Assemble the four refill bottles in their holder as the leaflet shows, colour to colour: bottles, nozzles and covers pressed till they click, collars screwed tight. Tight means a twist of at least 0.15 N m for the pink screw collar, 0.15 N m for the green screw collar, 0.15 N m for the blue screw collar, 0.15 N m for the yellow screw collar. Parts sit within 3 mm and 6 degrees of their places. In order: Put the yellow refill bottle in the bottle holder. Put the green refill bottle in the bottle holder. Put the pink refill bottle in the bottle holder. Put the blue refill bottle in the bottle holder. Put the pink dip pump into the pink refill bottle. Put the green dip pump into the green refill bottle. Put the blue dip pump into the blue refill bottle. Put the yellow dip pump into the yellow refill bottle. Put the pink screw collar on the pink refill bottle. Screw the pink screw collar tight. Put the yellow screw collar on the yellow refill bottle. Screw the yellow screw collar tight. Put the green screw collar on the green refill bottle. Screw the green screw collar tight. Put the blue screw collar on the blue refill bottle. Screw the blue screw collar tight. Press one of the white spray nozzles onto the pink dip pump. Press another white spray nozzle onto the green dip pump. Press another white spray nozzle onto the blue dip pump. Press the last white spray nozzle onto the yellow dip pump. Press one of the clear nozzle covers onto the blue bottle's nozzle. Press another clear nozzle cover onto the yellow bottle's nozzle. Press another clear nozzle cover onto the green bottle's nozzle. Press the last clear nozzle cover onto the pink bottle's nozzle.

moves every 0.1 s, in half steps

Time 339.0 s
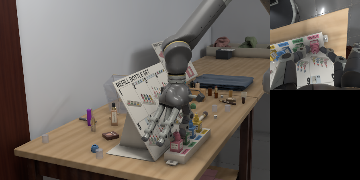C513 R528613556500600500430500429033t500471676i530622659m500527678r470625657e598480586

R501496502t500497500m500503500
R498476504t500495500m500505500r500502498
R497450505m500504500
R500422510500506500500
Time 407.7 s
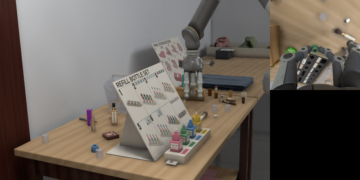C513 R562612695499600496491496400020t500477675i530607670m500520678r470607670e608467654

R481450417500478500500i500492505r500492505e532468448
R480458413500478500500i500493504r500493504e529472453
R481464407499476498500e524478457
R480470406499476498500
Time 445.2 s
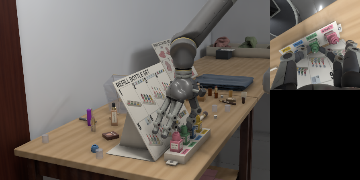C513 R536612572500600500416500446026t500474676i530606671m500523678r470600674e607475583

Rt500494500i500506495m500506500r500509495
Rt500494500i500512491r500515490
Rt500496500i500514490r500516489
Ri500512491r500514490
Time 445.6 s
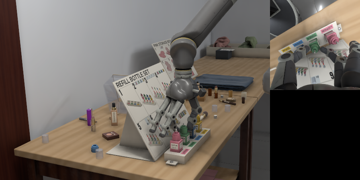C513 R536612572500600500416500446037t500469676i530616664m500529678r470613666e607475583

R501500502i500507494r500509493
Ri500504496r500506495
hold
Ri500502498
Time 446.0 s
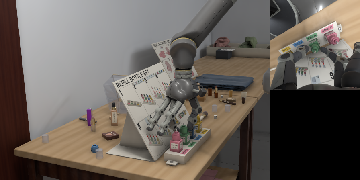C513 R536612572500600500416500446038t500468676i530623658m500529678r470623658e607475583

Rr500502499
R500494500500494500500
R500480500500474500500
R501470502500448500500
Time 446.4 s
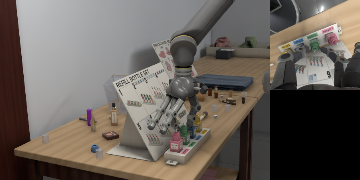C513 R536611572500600500421500438038t500468676i530624657m500529678r470624658e607474584

R501480502500422500500e499486527
R500494500502404499500r500502498
R499500498502398499500
R500500500500396500500
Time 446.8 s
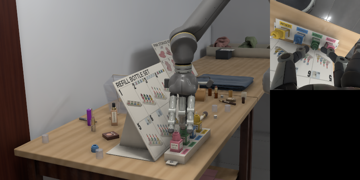C513 R536608572500600500489500401038t500468676i530624657m500529678r470623659e606471591

R501500502498396501500
R500500500500396500500r500503497e487496529
R498500501500398500500
R500502500500398500500
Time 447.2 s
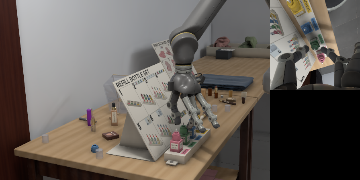C513 R536608572500600500557500418038t500468676i530624657m500529678r470623659e602470599

R501512502500396500500e482506525
R500520500500406500500t500505500m500495500r500502498e480510519
R499520498500436500500e483510514
R498514501500464500500t500505500m500495500e488506507
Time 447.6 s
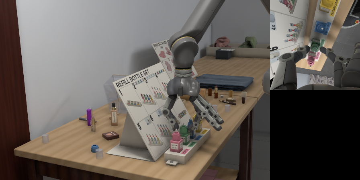C513 R536612572500600500597500475030t500472676i530624657m500525678r470622660e598472603

R501506502500484500500t500505500m500495500
Rt500505500m500495500
Rt500505500m500499500
R500500500t500502499m500497499
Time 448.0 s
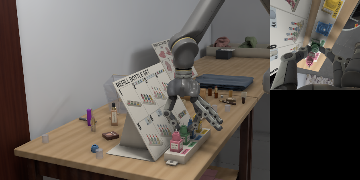C513 R536612572500600500598500479024t500476676i530624657m500523678r470621660e597472604

R500500500500508500500t500508497i500496503m500486495r500501499
R500500500500528500500t500515494i500493506m500475490r500497502
R500500500500554500500t500518492i500492506m500471487r500493505
R500500500500582500500t500518493i500492506r500493505
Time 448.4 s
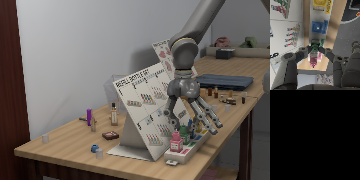C513 R536613572500600500587500450021t500477675i530617663m500521677r470612667e598472602

R500500500500602500500t500518493i500492506m500472488r500496503e516500466
R500500500500610500500i500492505r500499501
R500500500500610500500i500492505
R500500500500608500500i500492505r500501499e518504462
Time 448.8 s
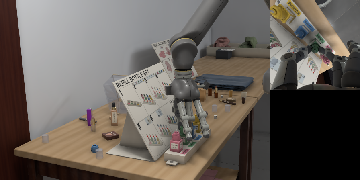C513 R536613572500600500531500405020t500477675i530608669m500521677r470608670e601473595

R500500500500610500500i500492505
R500500500501610502500i500492504
R500500500500608500500t500512496i500496502m500481493r500499500
R500500500500608500500t500503499i500503498m500495499r500500501e518510459
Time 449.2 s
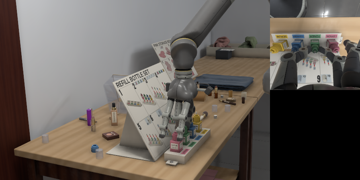C513 R536613572500600500448500414021t500477675i530600674m500521677r470608670e605474587

R500500500500596500500t500499500i500506497m500501500
R500500500500554500500t500498500m500502500
Rt500497500m500503500
Rt500495500i500503498m500505500r500502499
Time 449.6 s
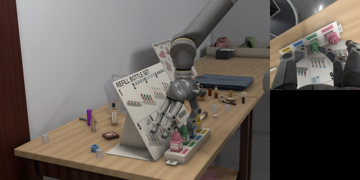C513 R536613572500600500416500446027t500474676i530605671m500524678r470608670e607476582

Rt500494500i500511493m500506500r500509494
Ri500513491r500512491
R501488502500484500500i500513490r500509493
R501472502500462500500i500509493r500505495
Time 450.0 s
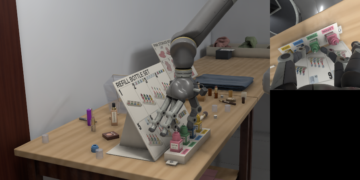C513 R536611572500600500422500438037t500469676i530619661m500529678r470618663e607475583

R501472502500436500500i500506495r500505496
R498486501500410500500i500504497r500505496e493488529
R498498501500396500500
R500500500500392500500r500505496
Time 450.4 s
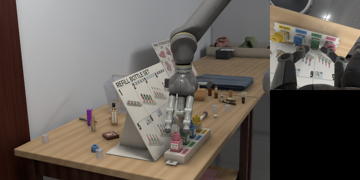C513 R536608572500600500481500402038t500468676i530625657m500529678r470622659e606472590

R500500500501392502500
R500500500500392500500e487496529
R500500500500392500500r500502498
R500500500500392500500
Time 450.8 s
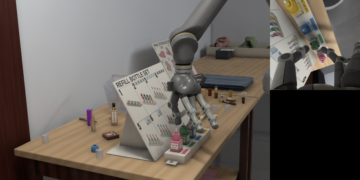C513 R536608572500600500561500421038t500468676i530625657m500529678r470623659e603471597

R498506501500394500500
R498516501500394500500m500499500r500502498
R500520500500414500500t500505500m500495500e480510516
R500518500500446500500
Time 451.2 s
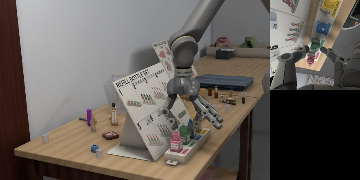C513 R536612572500600500598500480033t500470676i530625657m500527678r470622659e598472603

R502512499500472500500m500495500
Rt500505500m500495500
Rt500505500m500495500
Rm500499500
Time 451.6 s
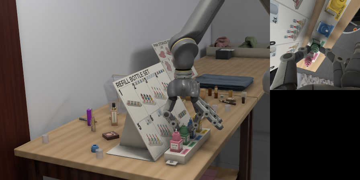C513 R536613572500600500599500488025t500475676i530625657m500523678r470622659e597473604

Rt500504499i500499501m500492498r500502498
R501500502500514500500t500513495i500494505m500478491r500499501
R501500502500538500500t500521491i500493506m500466484r500495504
R500500500500566500500t500523490i500492506m500464482r500492506
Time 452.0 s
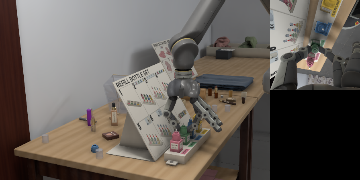C513 R536613572500600500595500468021t500477675i530619662m500521678r470619662e598473603

R500500500500592500500t500524490i500492506m500464482r500491507
R500498500500606500500i500492506r500492506e518500462
R500498500500610500500i500492505r500492505
R500498500500598500500i500492505r500495503
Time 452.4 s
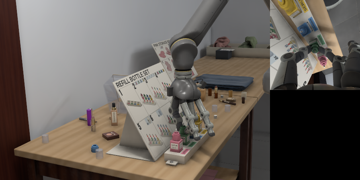C513 R536613572500600500551500414020t500477675i530611668m500520677r470609669e601473596

R500498500500582500500i500492505r500496503
R500498500501568502500i500492505r500494503
R500498500501556502500i500492505r500496502e514502476
R501498502500550500500
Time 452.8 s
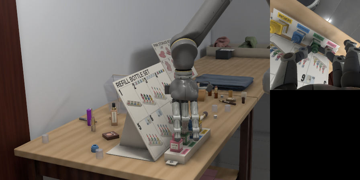C513 R536613572500600500493500400020t500477675i530600674m500520678r470602673e603473590

R501498502500548500500i500496502r500497501
R500498500500548500500
R500498500500548500500r500495502
R500498500500548500500i500499500r500495502
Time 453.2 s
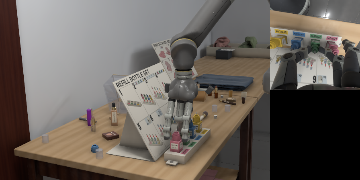C513 R536613572500600500457500410021t500477675i530597676m500521678r470598675e605474587

R500498500500550500500e512506477
R498498501500544500500i500498500r500497501
R498498504500534500500
R498498504500522500500
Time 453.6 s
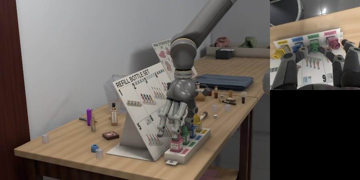C513 R536613572500600499432499427020t500477675i530594676m500520677r470594676e606475584

hold
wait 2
Rt500522491m500466484
Rt500511496m500483494
Rt500499500m500499500
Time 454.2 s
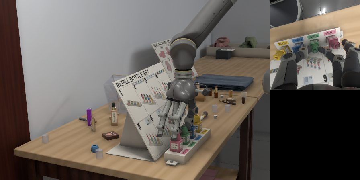C513 R536613572500600500431500427020t500477675i530594676m500521678r470594676e607475583

Rt500498500m500501500
Rt500497500m500502500
Rt500497500m500503500
Rt500497500i500502499r500502499
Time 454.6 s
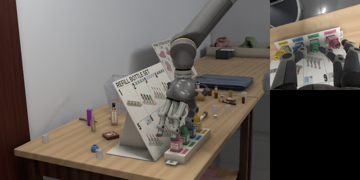C513 R536613572500600500431500428029t500473676i530595676m500525678r470595676e607475583

Rt500499500m500502500
Rt500499500i500513494m500502500r500513493
Rt500499500i500516491r500517491
Ri500519488r500521487
Rt500499500i500517488r500517489
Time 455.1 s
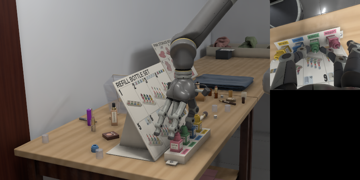C513 R536613572500600500431500428031t500472676i530611667m500526678r470612667e607475583

Ri500513491r500511492
Rt500499500m500501500r500506495
R500484500t500495500i500503497m500505500r500503497
R500462500
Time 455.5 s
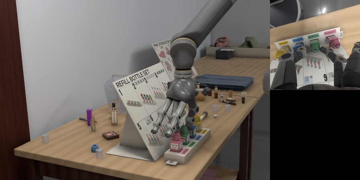C513 R536612572500600500431500428034t500470676i530623658m500528678r470623658e607475584

R502440499
R500426500r500501499
R500420500
R500420500i500501500e534474516
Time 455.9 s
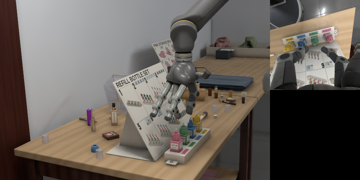C513 R536596572500600499431499428041t500467676i530624657m500531678r470624657e614468588

R500420500
R500422500
R500430503
R501444502
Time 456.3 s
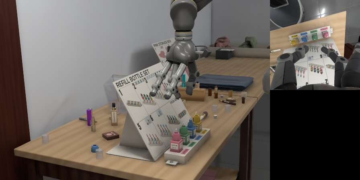C513 R536581572499600499431499428042t500467676i530625657m500531678r470624657e621463593

R500464500
hold
R500498500
hold
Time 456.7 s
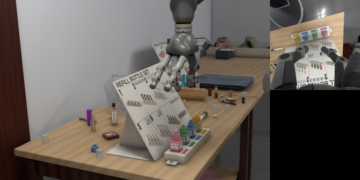C513 R536574572500600500431500428042t500467676i530625657m500531678r470625657e622462595

hold
B505500500
B518500500
B534500500
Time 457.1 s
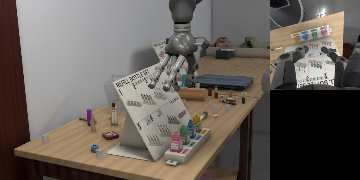C513 R534574573500600500431500428042t500467676i530625657m500531678r470625657e619462596

B544500499
B546500499
R502500499 B540500499
B527500499
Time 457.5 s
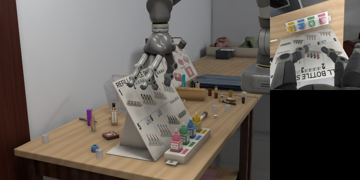C513 R516574583500600500431500428042t500467676i530625657m500531678r470625657e602462605

hold
hold
hold
hold
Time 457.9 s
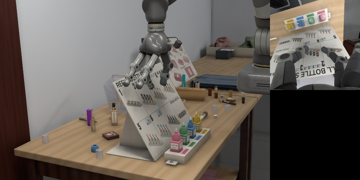C513 R514574584500600500431500428042t500467676i530625657m500531678r470625657e600462606

hold
hold
R502496499
R500476500
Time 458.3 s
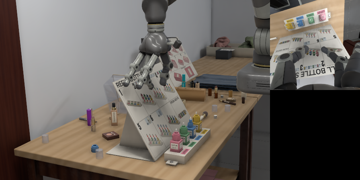C513 R514574584500600500431500428042t500467676i530625657m500531678r470625657e600462606

R498450501
R498430504
R491422505
R465436514500504500500
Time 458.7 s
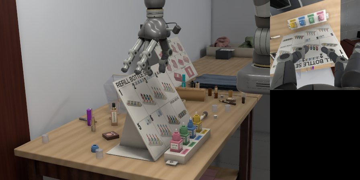C513 R513560584500600499431499428042t500467676i530625657m500531678r470624657e603459610

R435456525
R414478527500504500500
R403494520498506501500e429542470
R403506508498506501500
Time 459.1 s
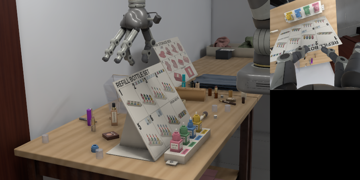C513 R495553590499600499428499431042t500467676i530625657m500531678r470625657e591465607

R402516495498504501500
R407528481498504501500
R412540469498506504500
R422550458
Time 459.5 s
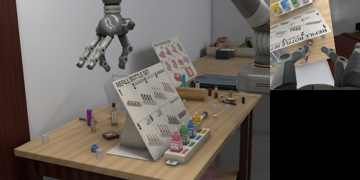C513 R474559586499600498425498434042t500467676i530625657m500531678r470625657e572480602

R432558452498504504500
R441570453
R451578453498504504500
R461586459
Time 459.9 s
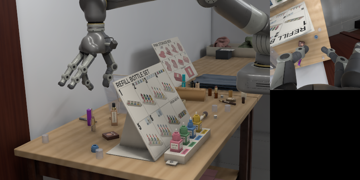C513 R461574576498600498423497436042t500467676i530625657m500531678r470625657e559499598

R472590469498502501500
R481596480498504501500e479556484
R488600492e490540485
R495598507e494526492
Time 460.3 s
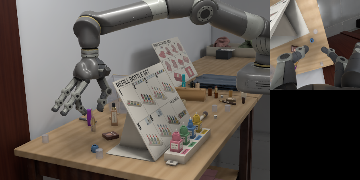C513 R456595571498600498422497437042t500467676i530625657m500531678r470625657e553512595

R497594518e495522497
R498588523
R499578521
R501562517
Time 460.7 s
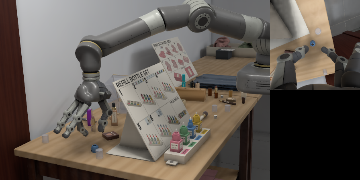C513 R456615575498600498422497437042t500467676i530625657m500531678r470625657e550518596

R500546513
R501526507
hold
hold
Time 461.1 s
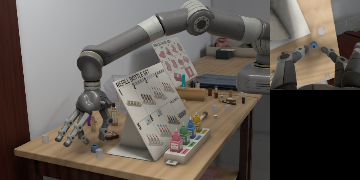C513 R456621577497600498422496437042t500467676i530625657m500531678r470625657e549520596

hold
hold
hold
Re497492513
Re494490521
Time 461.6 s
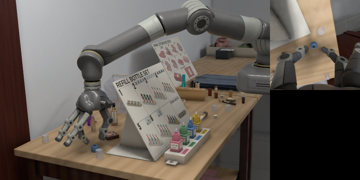C513 R456621577497600498422496437042t500467676i530625657m500531678r470625657e549519597

hold
R500500500
hold
hold
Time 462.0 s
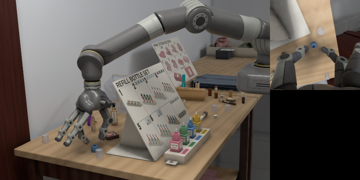C513 R456621577497600498422496437042t500467676i530625657m500531678r470625657e549519598

R501506507498500501500
R500514510
R499520508
R500522503m500499499
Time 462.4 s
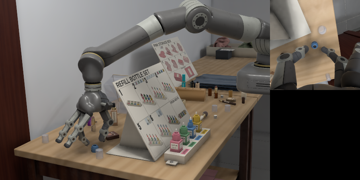C513 R456624578497600497422495437042t500467676i530625657m500531678r470625657e548519599

R500526500t500504499i500498501m500492498r500498502
R500524500t500503500i500499500m500496500r500501500
R500518500t500504500i500501499m500496500
R500510500t500504501m500497501
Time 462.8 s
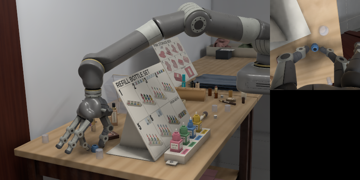C513 R456629578497600497422496437034t500469675i530624657m500527678r470625657e547522599

R500506500t500504500m500496500
R500504500t500504500m500496500r500501499
Rt500505500m500495500
hold
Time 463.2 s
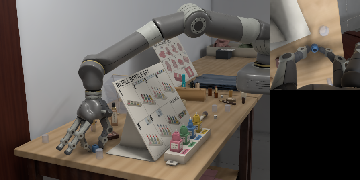C513 R456630578497600497422496437026t500473676i530625656m500522678r470623658e547523599

Rt500501500m500499500
Rt500507498i500496503m500489496r500499500
R500498500t500514495i500493506m500478491r500496503
R499478498t500519492i500493506m500472487r500493506
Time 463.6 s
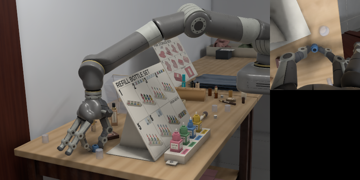C513 R456630578497600497422496437023t500474676i530623658m500520678r470621661e547523599

R496452495t500516494i500492506m500477490r500493505
R492424494t500511497i500492506m500484495r500494504
R488406492t500508498i500492506m500488496r500495503
R487398490t500509497i500492505m500486495r500493505
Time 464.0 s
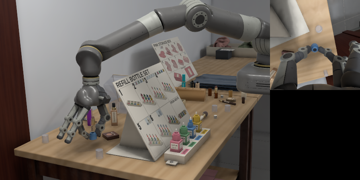C513 R454615577496600497422495437022t500475675i530612667m500520678r470610669e549517600

R490396490500498500500t500511496i500492505m500483493r500492505
R498398494500490500500t500513495i500492505m500480492r500495503
R506398501500482500500t500515495i500492505m500477491r500500499
R518400506500476500500t500517494i500492504m500475489r500499500
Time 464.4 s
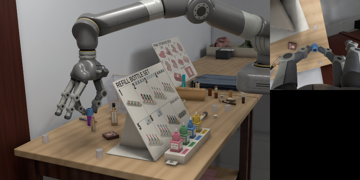C513 R453591576496600496427495432021t500476675i530602673m500520677r470603673e551509602

R527402511502470499500t500518493i500495502m500472488r500497502
R540406514502466499500i500497501r500494503
R551412518500462497500i500497501r500496502e547424510
R563418520500458497500e555420514
